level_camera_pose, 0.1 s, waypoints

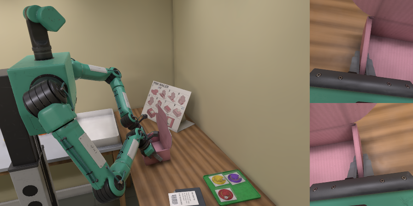R -15 777 1096, 59 79 14, 26 -2 -97, 10. L -74 778 1298, 58 80 17, 26 2 -97, 9. Base. Camera 807, -2 37 93, 100 5 0
R496694524559579514526498403010 L481694574558580517526502403009 B500500500

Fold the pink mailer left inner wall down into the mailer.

R498695525560579513526497403000 L484694575558580518527502404000
